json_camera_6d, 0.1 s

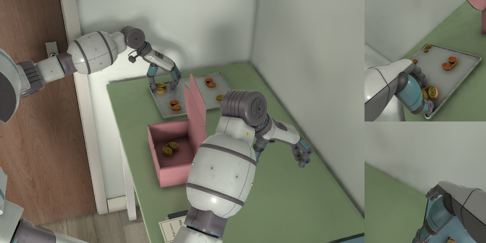R 253 108 1255, -1 76 65, 98 -12 15, 119, tips 21 -14 152, 30 130 154, 6 130 155. L -80 -153 1937, 0 74 67, -100 2 -3, 56, tips 21 -20 153, 30 -96 155, 6 -97 154. Base. Camera 1154, 1 -77 -64
{"right": {"position": [0.253, 0.108, 1.255], "rotation": [-0.189, -0.636, 0.748, 0.982, -0.119, 0.148], "gripper": 0.119, "thumb": [0.021, -0.014, 0.152], "index": [0.030, 0.130, 0.154], "middle": [0.006, 0.130, 0.155]}, "left": {"position": [-0.080, -0.153, 1.937], "rotation": [0.036, 0.668, -0.744, -0.999, 0.021, -0.030], "gripper": 0.056, "thumb": [0.021, -0.020, 0.153], "index": [0.030, -0.096, 0.155], "middle": [0.006, -0.097, 0.154]}, "base": [0.000, 0.000, 0.000]}

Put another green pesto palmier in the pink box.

{"right": {"position": [0.253, 0.108, 1.255], "rotation": [-0.189, -0.636, 0.748, 0.982, -0.119, 0.148], "gripper": 0.119, "thumb": [0.021, -0.014, 0.152], "index": [0.030, 0.130, 0.154], "middle": [0.006, 0.130, 0.155]}, "left": {"position": [-0.080, -0.153, 1.937], "rotation": [0.036, 0.668, -0.743, -0.999, 0.021, -0.030], "gripper": 0.052, "thumb": [0.021, -0.023, 0.153], "index": [0.030, -0.093, 0.155], "middle": [0.006, -0.094, 0.154]}, "base": [0.000, 0.000, 0.000]}
